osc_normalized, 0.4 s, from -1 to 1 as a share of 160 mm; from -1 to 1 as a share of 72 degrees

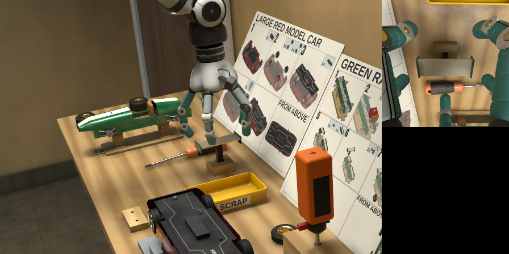R 629 -50 110, 0 -7 -100, -59 81 -5, 112, tips 0 -64 146, 61 -20 147, 38 52 147, -37 52 147, -61 -20 146. Base. Camera 218 -1226 628, 26 89 -38, 94 -32 -11

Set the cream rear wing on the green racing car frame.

[0.000, 0.000, -0.192, 0.000, 0.000, 0.000, -0.43, 0.000, 0.000, 0.000, 0.000, 0.000, 0.000, 0.000, 0.000, 0.000, 0.000, 0.000, 0.000, 0.000, 0.000, 0.000, 0.000, 0.000, 0.000]
